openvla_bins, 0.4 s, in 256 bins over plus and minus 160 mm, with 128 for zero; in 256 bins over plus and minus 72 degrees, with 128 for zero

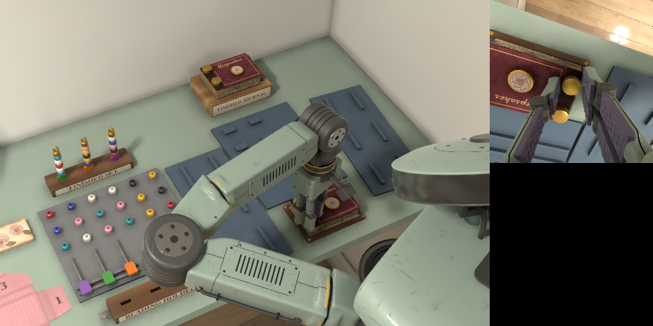R 133 101 1627, -2 68 74, -70 52 -50, 27. Base. Camera 1328, 2 -67 -74

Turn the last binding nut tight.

128 128 128 130 72 66 56 128 128 128
